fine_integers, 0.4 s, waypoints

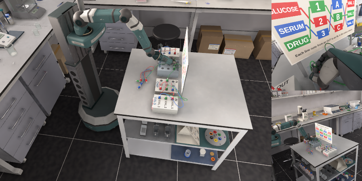R 754 222 80, 44 70 -57, 84 -55 -3, 1, tips 22 35 106, 19 58 108, 6 44 67. Base. Camera 1008 -1029 1173, -30 58 -76, 91 41 -5
75391,22222,8019,-21488,-11406,-11113,135,2159,3453,10627,1889,5762,10765,629,4415,6729,0,0,0

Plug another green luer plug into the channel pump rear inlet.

75071,22572,7397,-21417,-11476,-11139,1228,1499,2667,10686,1689,6562,10765,632,4323,7482,1,0,-2
